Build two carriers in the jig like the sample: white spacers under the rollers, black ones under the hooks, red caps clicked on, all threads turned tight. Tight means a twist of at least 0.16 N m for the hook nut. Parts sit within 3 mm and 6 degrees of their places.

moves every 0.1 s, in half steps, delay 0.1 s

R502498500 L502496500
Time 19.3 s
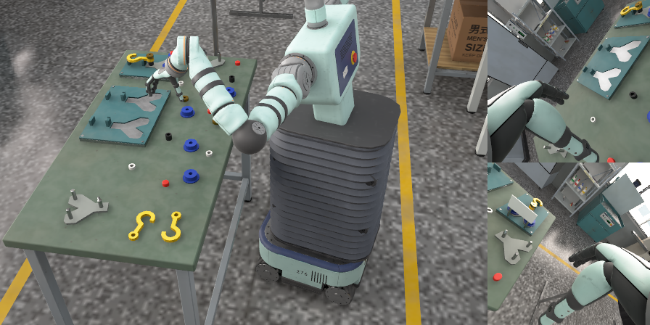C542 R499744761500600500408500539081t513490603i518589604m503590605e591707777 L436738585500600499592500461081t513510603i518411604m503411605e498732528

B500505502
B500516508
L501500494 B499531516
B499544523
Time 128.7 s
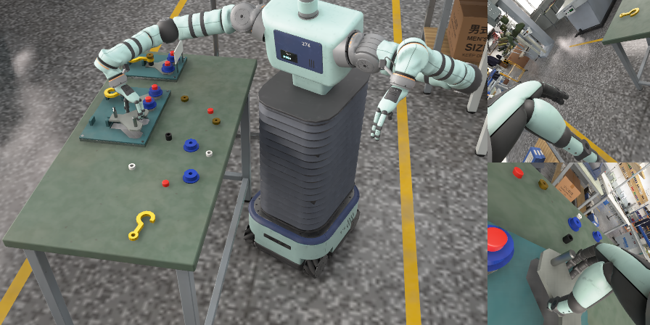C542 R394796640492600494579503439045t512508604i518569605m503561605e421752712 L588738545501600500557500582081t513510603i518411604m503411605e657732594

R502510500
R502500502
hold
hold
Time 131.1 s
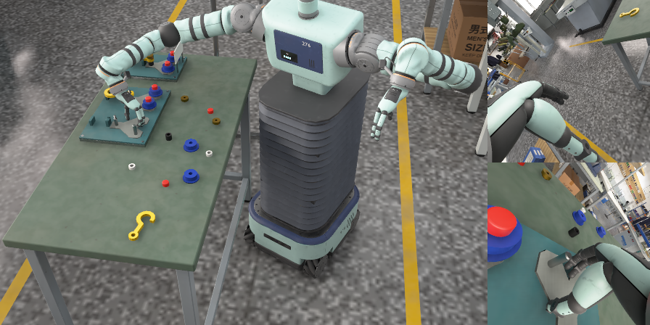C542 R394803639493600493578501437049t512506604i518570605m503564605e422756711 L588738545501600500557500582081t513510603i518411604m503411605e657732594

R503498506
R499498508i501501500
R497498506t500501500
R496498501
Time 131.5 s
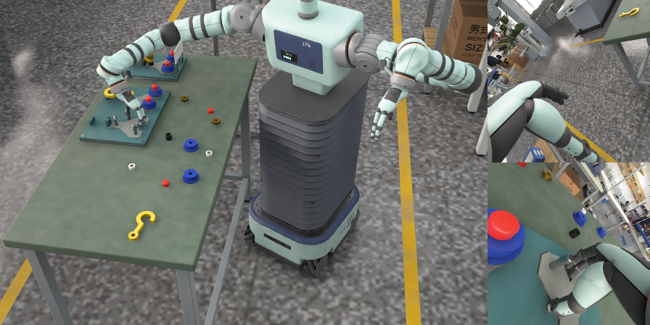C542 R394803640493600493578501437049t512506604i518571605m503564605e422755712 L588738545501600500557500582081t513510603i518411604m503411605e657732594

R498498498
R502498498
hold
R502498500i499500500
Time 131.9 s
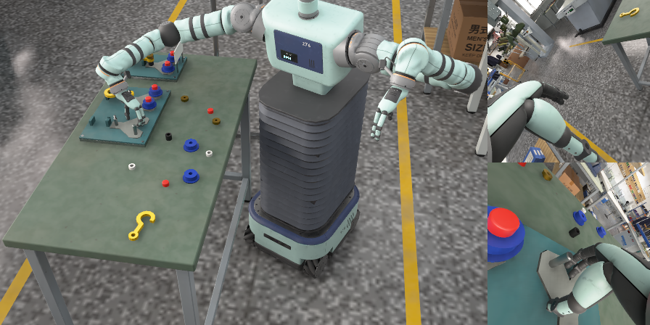C542 R394803640493600493578501437048t512507604i518571605m503564605e422756711 L588738545501600500557500582081t513510603i518411604m503411605e657732594

hold
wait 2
R502478502
R502454500500502500500
R503428496500504500500t500501500i500498500m500505500
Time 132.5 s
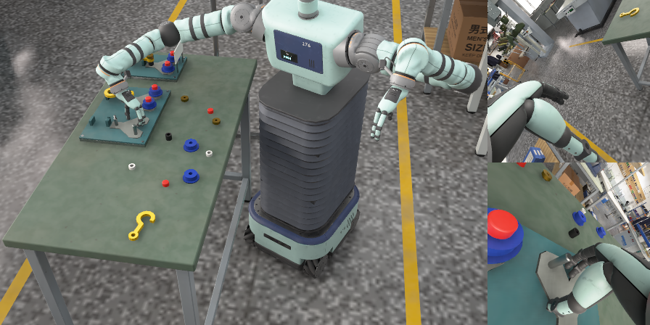C542 R394801640493600493578502437048t512507604i518571605m503564605e422755712 L588738545501600500557499582081t513510603i518411604m503411605e657732594

R502416486500510500500t501503500i500497500m500499500
R506432454500524498500t501506500i500495500
R511458423501538496500i500495500
R511478407503554496500t500505500i500495500
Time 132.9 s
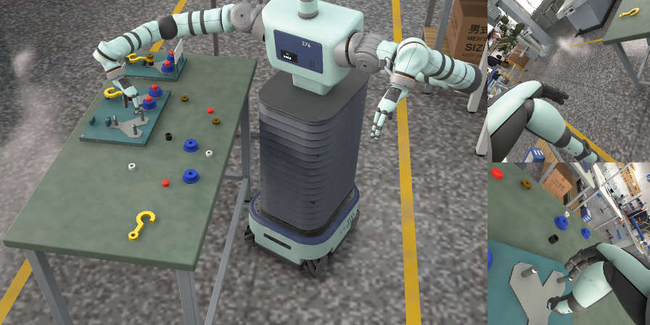C542 R394786635492600495571502430044t512509604i518568605m503564605e420748710 L588738545501600500557500582081t513510603i518411604m503411605e657732594

R509488402503564496500t500505500i500496500
R509494402499568496500i500498500m500498500
R511498403499570496500t500501500i500499500m501500500
R511502405499570496500t500504500i500497500m500499500
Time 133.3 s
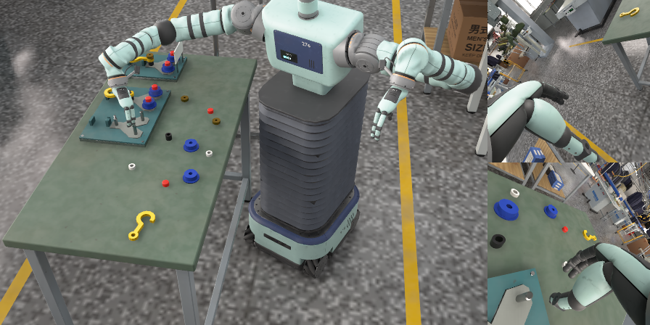C542 R396783613495600500533502406035t513515604i517563605m503562605e420748700 L588738545501600500557499582081t513510603i518411604m503411605e657732594

R511508405497568495500t500501500i500499500m500501500
R510524411496564497500
R509536422496558497500t500499500
R505540450496542497500
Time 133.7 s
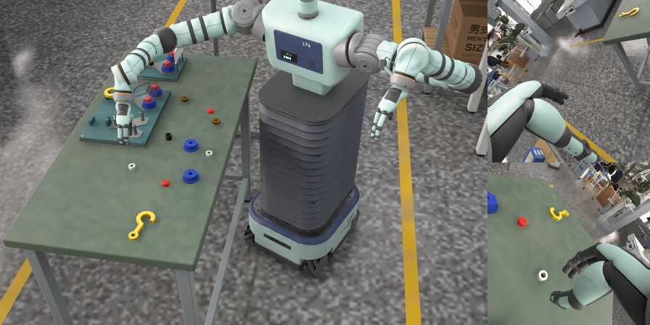C542 R398786593499600501483501402033t513517604i517562605m503563605e422748685 L588738545501600500557500582081t513510603i518411604m503411605e657732594

R503536478498524500500
R503520496
R500504502500504502500
hold
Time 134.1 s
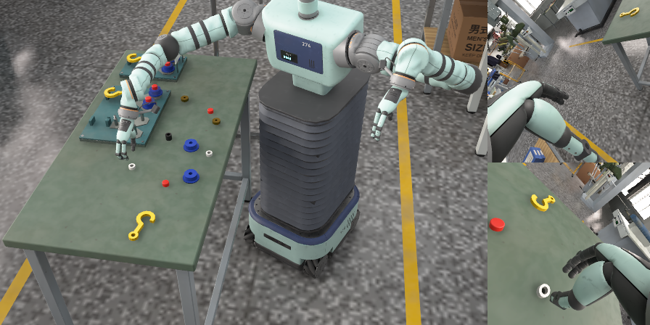C542 R399794585501600500462500407034t513516604i517562605m503563605e424751679 L588738545501600500557500582081t513510603i518411604m503411605e657732594

hold
hold
hold
R501498504
hold
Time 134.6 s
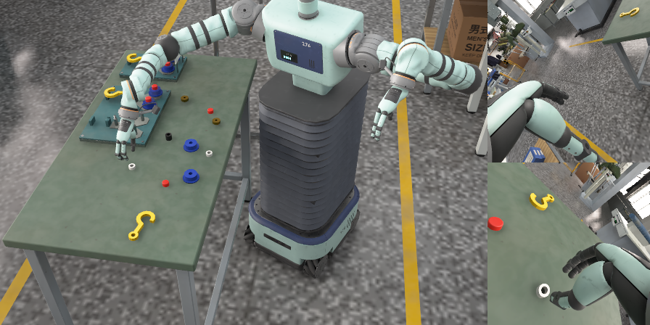C542 R399794585500600500461500408034t513516604i517562605m503563605e424751679 L588738545501600500557500582081t513510603i518411604m503411605e657732594

R499498504
hold
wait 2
R502514502
R502530502
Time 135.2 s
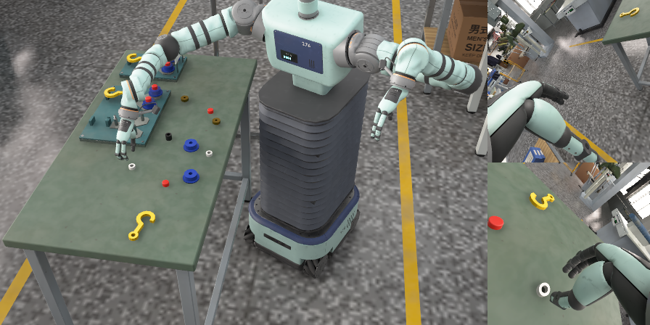C542 R399794585500600500461500408034t513516604i517562605m503563605e424751679 L588738545501600500557500582081t513510603i518411604m503411605e657732594

R500540502
R500544502t500503500i500498500m500497500
R499540504t500505500i500496500m500495500
R500528502t500505500i500496500
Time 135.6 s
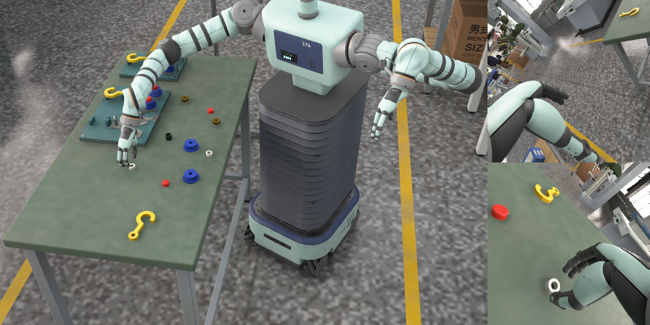C542 R399803585500600500461500408033t513517604i517562605m503562605e425756679 L588738545501600500557500582081t513510603i518411604m503411605e657732594

R502514502t500505500i500496500m500495500
Rt500504500i500496500m500495500
Rt500504500i500496500m500495500
Rt500504500i500496500m500495500
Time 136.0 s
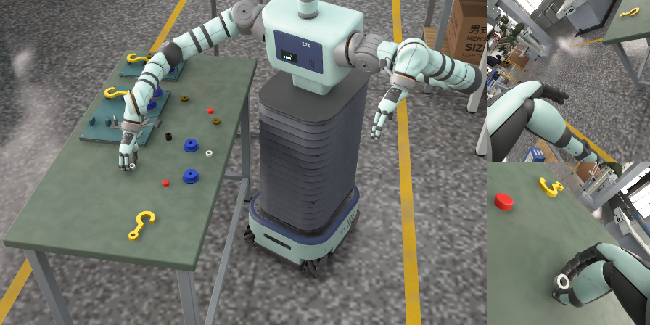C542 R399807585500600500461500408021t513522605i517557605m504556605e426758678 L588738545501600500557500582081t513510603i518411604m503411605e657732594

Rt500504500i500495500m500495500
Rt500500499i500501500m500495500
Ri500501500m500497500
Rt500506499i500496499m500500499
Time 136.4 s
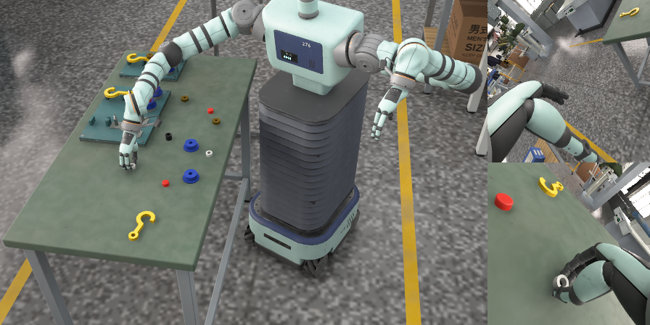C542 R399807585500600500461500408016t513523605i518554606m503551606e426758678 L588738545501600500557500582081t513510603i518411604m503411605e657732594

R500494502t501511498i500493498m500499499
R502476502
R501452504t501508498
R500422512m500498499
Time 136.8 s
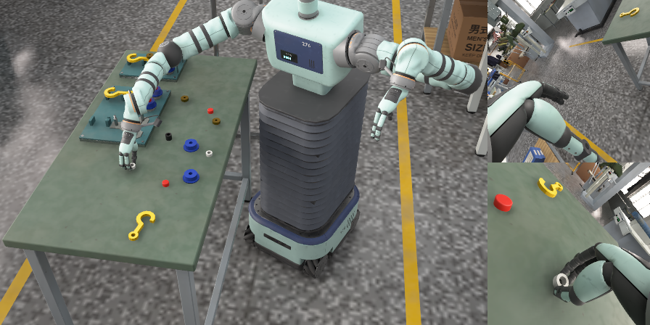C542 R399805585500600500461500408014t513525604i518554605m503550605e426757678 L588738545501600500557499582081t513510603i518411604m503411605e657732594

R500402526500504500500
R503414565500508498500t501508498i499493498
R502436601500510498500t501509497i499492498m500498499
R501464623500514500500t501511497
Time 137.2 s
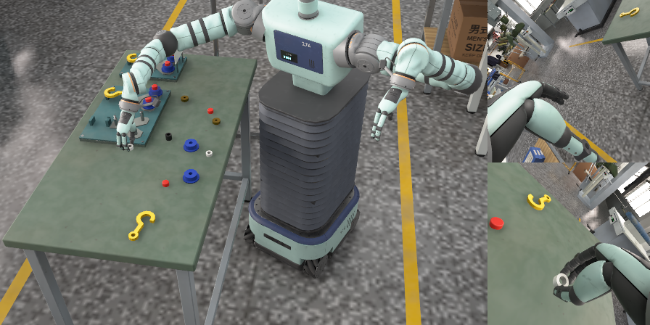C542 R399788592500600500458500409014t513525604i518554605m503550605e422749687 L588738544501600500557499582081t513510603i518411604m503411605e657732594

R500486631500518498500e493454622
R502498632500518498500i500491497e505444622
R502504630500518498500
R503512622502516498500
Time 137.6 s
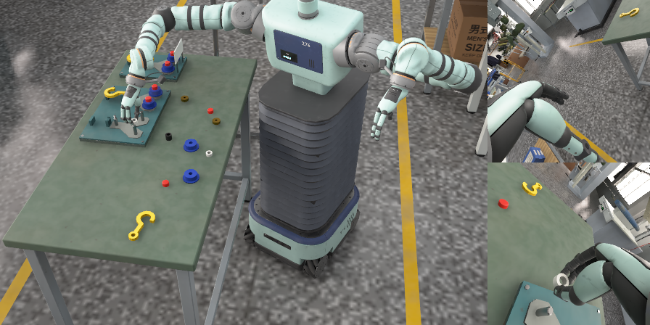C542 R399783620499600499448499415013t513526604i517554605m503550605e420738714 L588738545501600500557500582081t513510603i518411604m503411605e657732594

R503518607502512498500
R502526575500508498500
R500528540500506498500
R500518518
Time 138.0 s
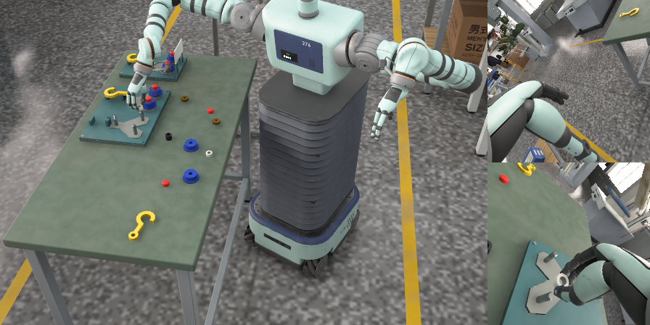C542 R400787642500600499440499420013t512526604i518553605m503550605e426724731 L588738545501600500557500582081t513510603i518411604m503411605e657732594

hold
hold
hold
hold
hold
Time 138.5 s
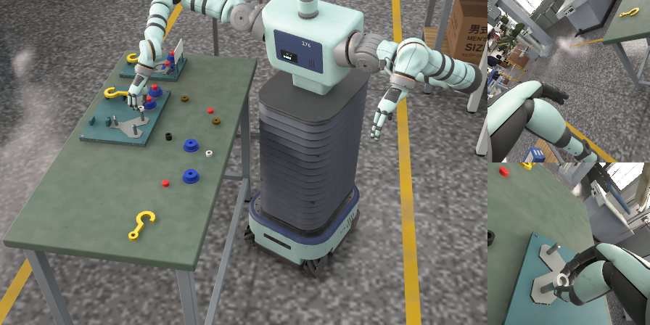C542 R400790644500600500439500421013t512526604i518553605m503550605e426724732 L588738545501600500557500582081t513510603i518411604m503411605e657732594

R502500502
R501504504
R501510504
R502516502
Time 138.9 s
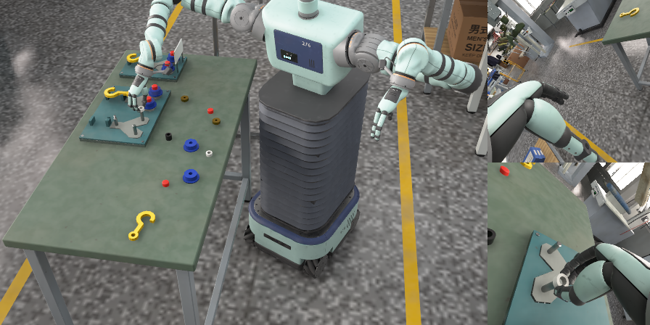C542 R400791644500600500439500421013t512526604i518553605m503550605e426724732 L588738545501600500557500582081t513510603i518411604m503411605e657732594

R500526502
R500534502
R502536500
R502532502t502508498i499494498
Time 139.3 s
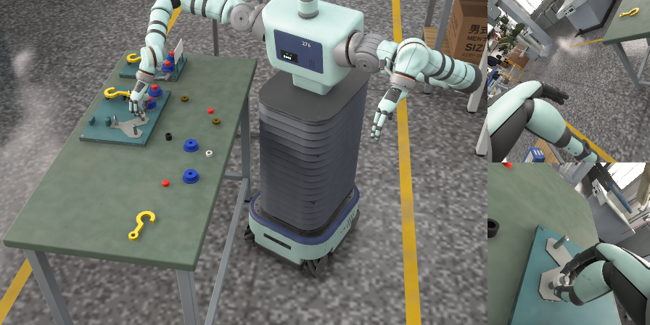C542 R400798644500600500439500421013t512526604i518553605m503550605e426728732 L588738545501600500557500582081t513510603i518411604m503411605e657732594

R502520502t501503500i500498500m500499500
R502506502t500499500i500501500m500501500
Rt500499500i500501500m500502500
Rt500498500i500502500m500502500
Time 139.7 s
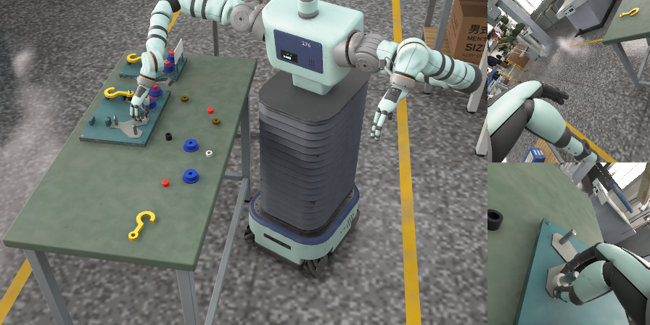C542 R400802644500600500439500421016t512524605i518555606m503551605e425731731 L588738545501600500557500582081t513510603i518411604m503411605e657732594

Rt500498500i500502500m500503500
Rt500494500i500505500m500507500
R500498502t500492500i500506500m500508500
Rt500492500
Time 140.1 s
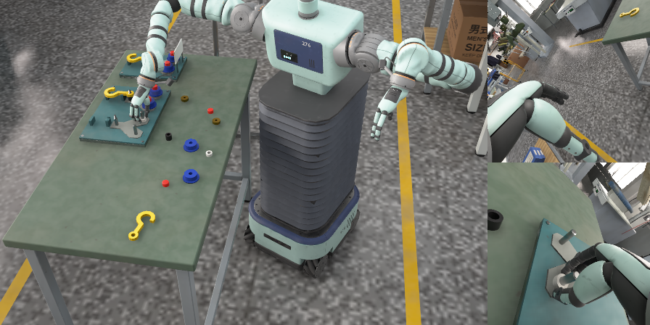C542 R400802644500600500439500421024t512521605i518559606m503556605e425731731 L588738545501600500557500582081t513510603i518411604m503411605e657732594

Rt500496500
R502494500t501500500i500502500
R502476500m500501500
R502452500t500502500i500499500
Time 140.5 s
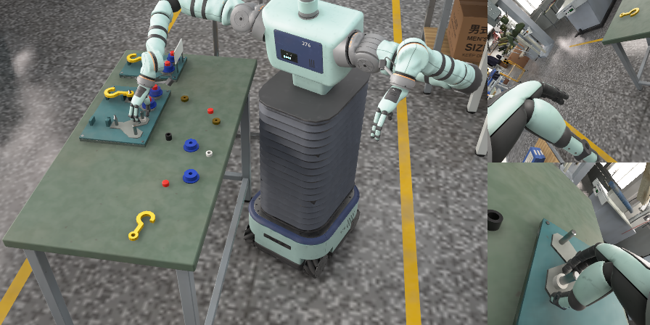C542 R400801644500600500439500421033t513516605i518562605m503560605e425731731 L588738545501600500557500582081t513510603i518411604m503411605e657732594

R515426492500498500500
R535412479500496500500t500499500i500501500m500502500
R566434459500494500500t500499500i500501500
R593466438500490500500
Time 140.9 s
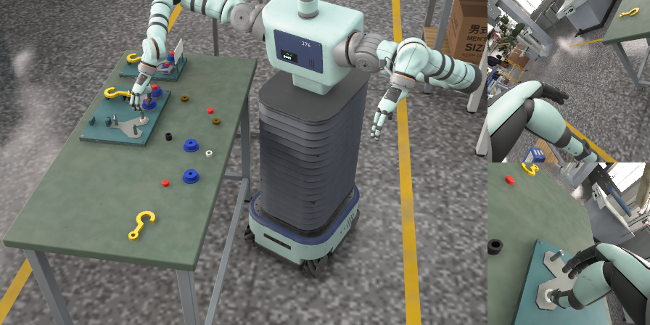C542 R405786640500600500440500420033t513517605i518562605m503562605e426724732 L588738545501600500557500582081t513510603i518411604m503411605e657732594

R605486426500484500500
R607494426500480500500
R611496426500476498500
R611498426500474498500
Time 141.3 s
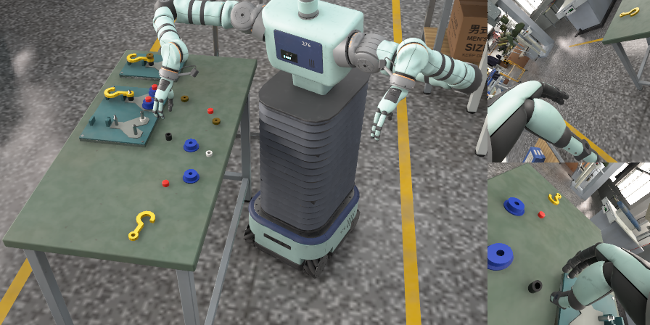C542 R428783624500600500451500413034t513516605i518562605m503563605e421735719 L588738545501600500557499582081t513510603i518411604m503411605e657732594

R609500428498476500500
R607506430498478500500
R598522435500480500500
R582536445500484500500
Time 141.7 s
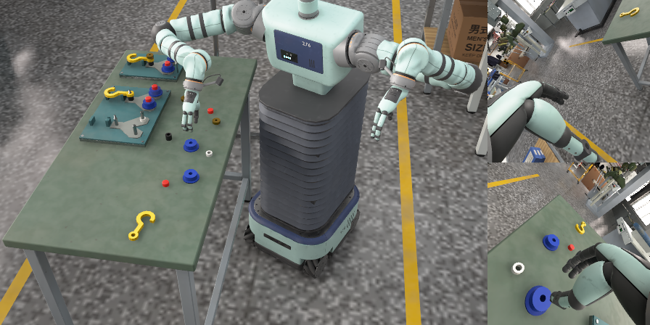C542 R452785608500600500467500405034t513516605i518562605m503563605e420747696 L588738545501600500557500582081t513510603i518411604m503411605e657732594

R553540467498490498500
R524536489498496498500
R506520501498498500500
hold
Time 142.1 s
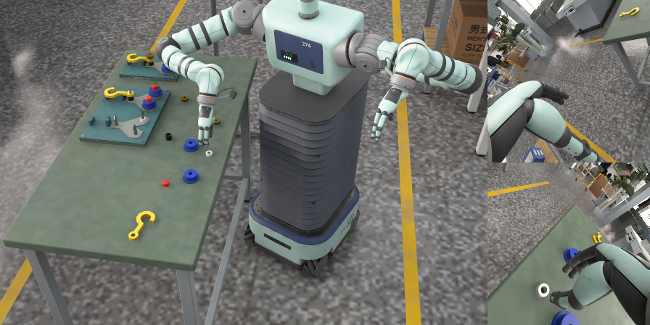C542 R462794601500600500473500404034t513516605i518562605m503563605e424756684 L588738545501600500557500582081t513510603i518411604m503411605e657732594

R500498502
R500498502
R500500502
R500514502
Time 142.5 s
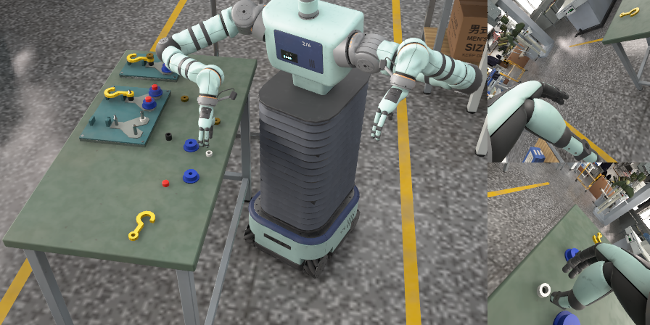C542 R462794601500600500474500403034t513516605i518562605m503563605e424757684 L588738545501600500557500582081t513510603i518411604m503411605e657732594

R498530502
R497540504
R499544504t500503500i500497500m500498500
R500538502t500506500i500494500m500496500
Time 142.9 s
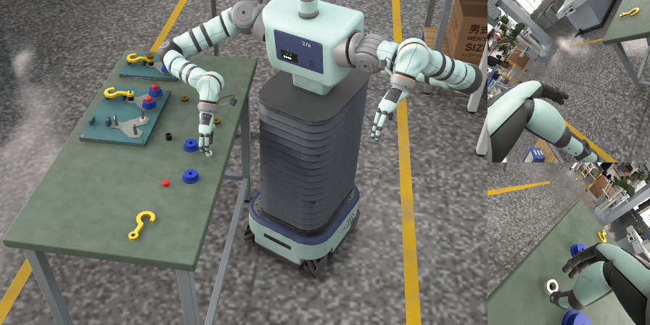C542 R462801601500600500474500403034t513516605i518562605m503563605e425761685 L588738545501600500557500582081t513510603i518411604m503411605e657732594

R500530502m500496500
R500516502t500505500i500494500m500496500
Rt500505500i500494500m500496500
Ri500494500m500496500
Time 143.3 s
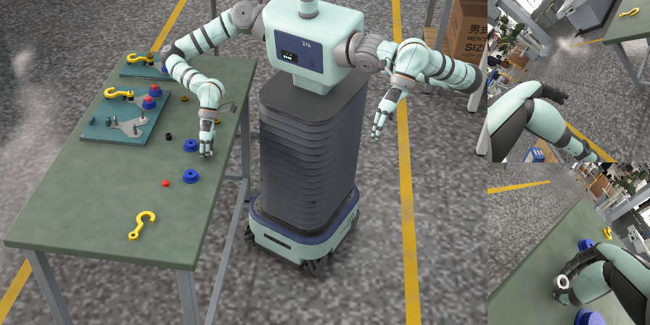C542 R462807601500600500474500403023t513521605i518555606m503558605e427765686 L588738545501600500557500582081t513510603i518411604m503411605e657732594

Rt500505500i500494500m500496501
Rt500500499i500499499m500496500
Rm500495500
Ri500500499m500494499
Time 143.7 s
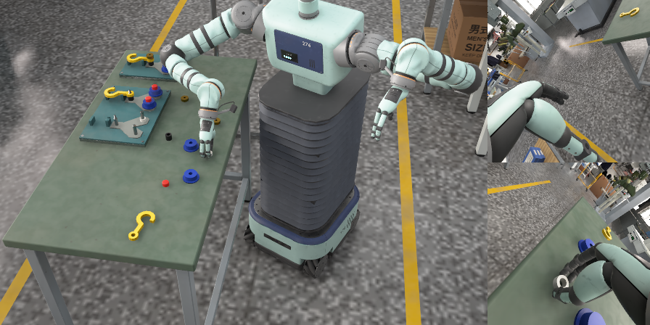C542 R462807601500600500474500403018t512522605i518553606m503553605e427765686 L588738545501600500557500582081t513510603i518411604m503411605e657732594

Rm500495500
R499498504m500497500
Rt500504500i500498500m501500500
Rt501509498i500495498m500500499
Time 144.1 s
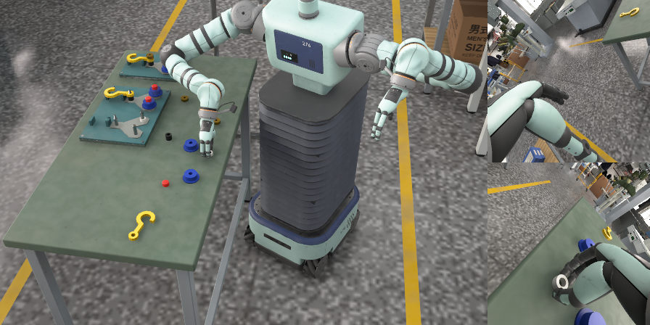C542 R462807601500600500474500403016t513522604i518553605m503548605e427765686 L588738545501600500557500582081t513510603i518411604m503411605e657732594

Rt501512498i499493498m500499499
hold
Ri499493498m500497499
Rt501510497i500492498
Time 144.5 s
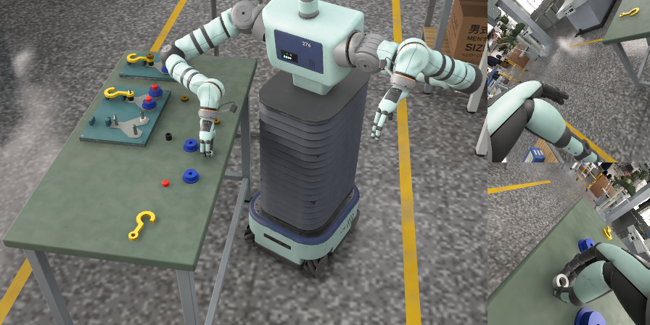C542 R462807601500600500474500403014t513524604i517552605m503549605e427765686 L588738545501600500557500582081t513510603i518411604m503411605e657732594

R500496502
R500478502
R498454502
R491424505
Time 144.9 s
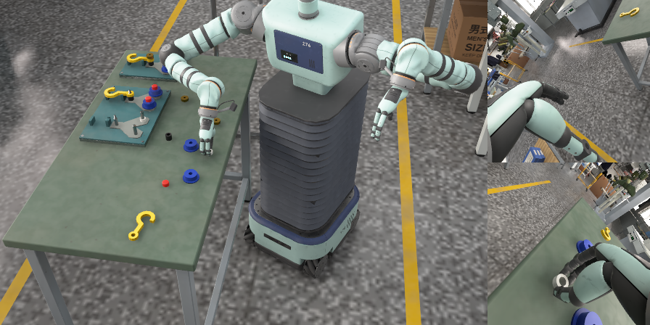C542 R462804601500600500474500404013t512525604i518552605m503549605e426764686 L588738545501600500557499582081t513510603i518411604m503411605e657732594

R481404509
R447412521
R413436532
R392462540
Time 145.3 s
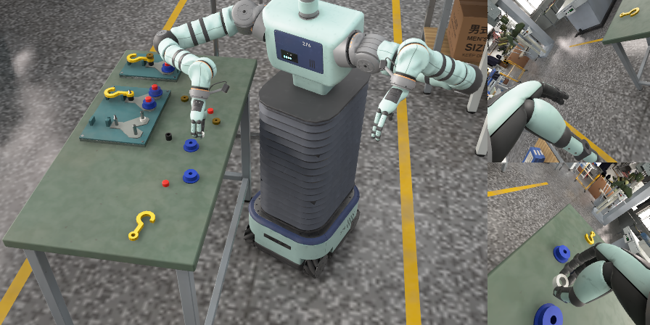C542 R453786604500600500474500403013t512524604i518552605m503548605e422752689 L588738544501600500557500582081t513510603i518411604m503411605e657732594

R383484542
R381496544
R381498544
R383500542
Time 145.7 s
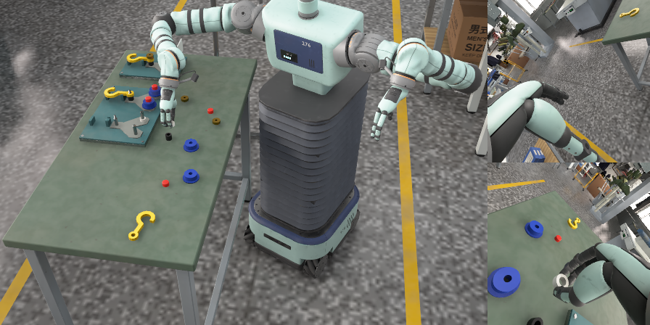C542 R428783613500600500474500403013t512525604i518552605m503548605e420744707 L588738545501600500557500582081t513510603i518411604m503411605e657732594

R385504543
R392512540
R406520536
R438526524
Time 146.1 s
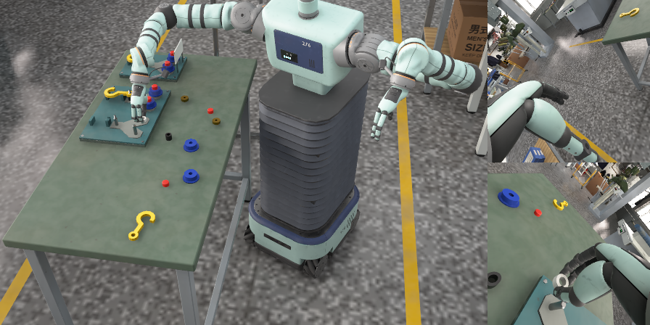C542 R403786621501600500474500403013t512525604i518552605m503548605e420740716 L588738545501600500557500582081t513510603i518411604m503411605e657732594

R470528512
R489516505
hold
hold
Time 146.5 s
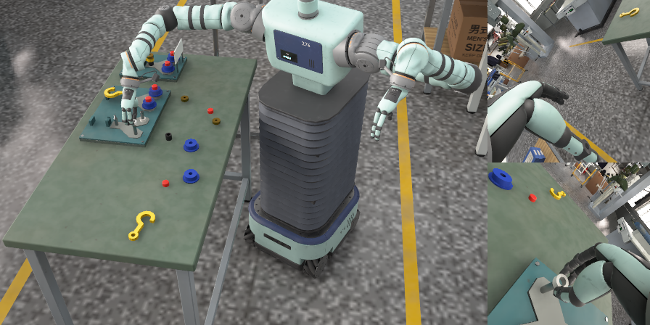C542 R396791624500600500474500403013t512525604i518552605m503548605e421742717 L588738545501600500557500582081t513510603i518411604m503411605e657732594

hold
hold
hold
R502496500
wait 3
R502504502
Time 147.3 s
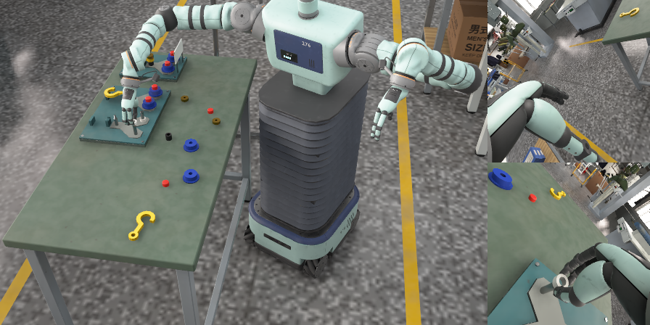C542 R396790624500600500474500403013t512525604i518552605m503548605e421742717 L588738545501600500557500582081t513510603i518411604m503411605e657732594

R502512502
R500516502
R500516502
R502524502
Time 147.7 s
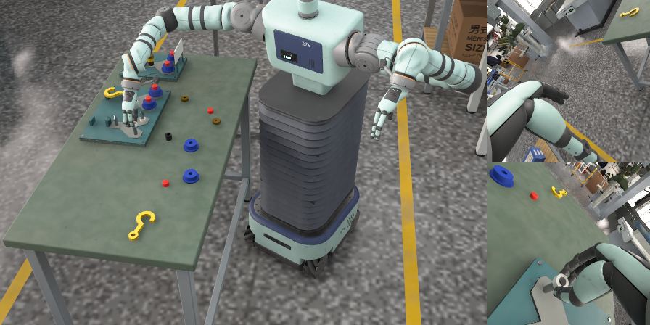C542 R396793624500600500474500403013t512524604i518552605m503548605e421744717 L588738545501600500557500582081t513510603i518411604m503411605e657732594

R502532502
R500532502
R500526502t501507499i499493498m500498500
R502514502t500503500i500498500m500499500
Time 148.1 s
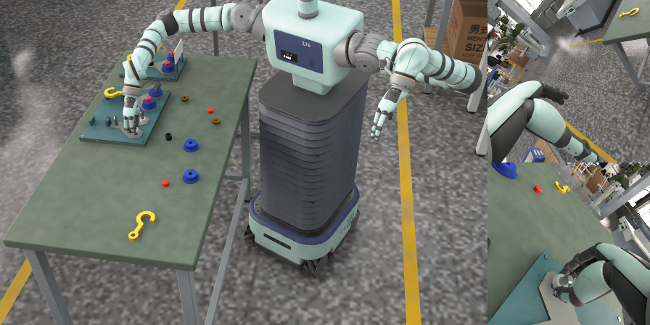C542 R396800624500600500474500403013t512524604i518552605m503548605e421747717 L588738545501600500557500582081t513510603i518411604m503411605e657732594

R502504502t500499500i500501500m500501500
Ri500502500
Rt500498500i500502500m500502500
Rt500498500i500503500m500503500
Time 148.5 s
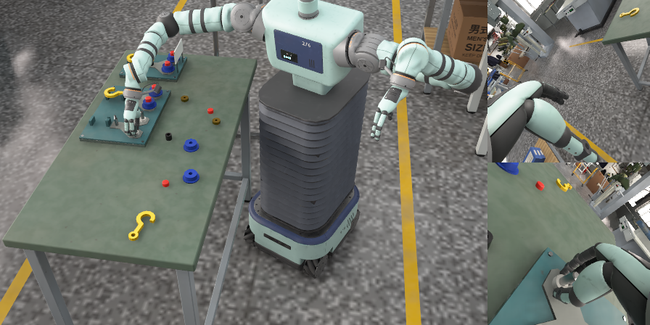C542 R396802624500600500474500403016t512523604i518553606m503549605e422748717 L588738545501600500557500582081t513510603i518411604m503411605e657732594

Rt500494500i500507500m500508500
Rt501492500i500509500m500510500
Rt501492500i500508500
Rt501494500i500503500
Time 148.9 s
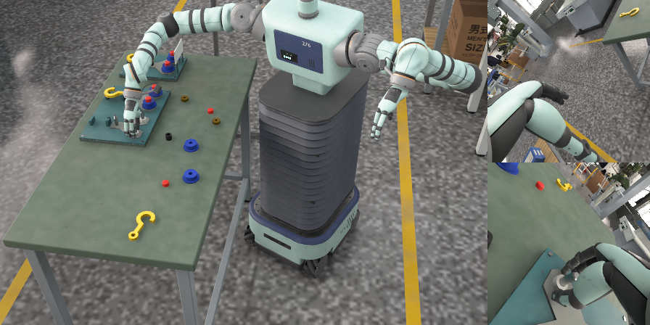C542 R396802624500600500474500403027t512518604i518559606m503557605e422748717 L588738545501600500557500582081t513510603i518411604m503411605e657732594

Ri500499500
Rt500499500
R502484502t500503500m501501500
R502466502t500502500i500502500m501504500
